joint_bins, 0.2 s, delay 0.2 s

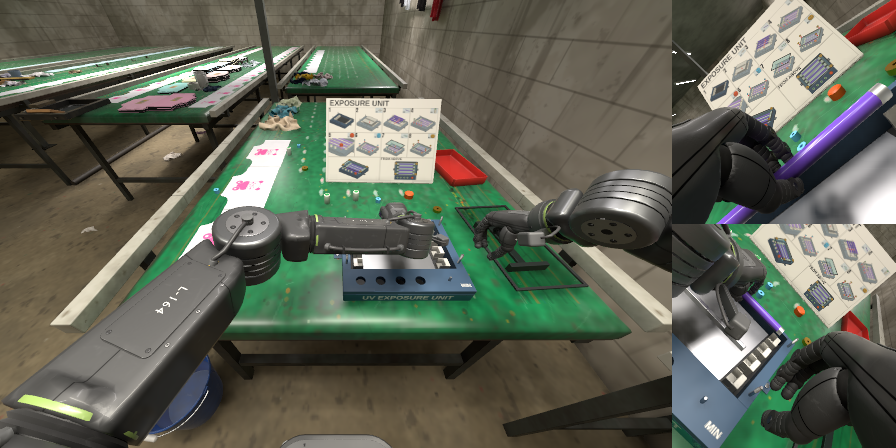R joints 133 86 -121 132 76 -68 42, 433 -301 139, 0 0 -100, 99 13 0, 18, tips 13 24 104, 20 54 105, 5 55 105, -9 34 56, -18 33 50. L joints 84 -10 -100 71 23 -78 96, 604 -162 52, 44 0 -90, -90 0 -44, 9, tips 14 -31 104, 18 -53 104, 3 -52 103, -8 -34 56, -18 -33 50. Torso joints 597. Base. Head 0 42. Camera 137 -2 474, 74 0 -67, 0 -100 0

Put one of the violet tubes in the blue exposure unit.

128 128 128 128 129 127 127 55 128 128 128 128 128 128 128 128 128 128 128 128 128 128 128 124 137 135 137 121 137 123 0 128 128 128 128 128 128 128 128 128 128 128 128 128 128 128 127 128 128 128 128 128
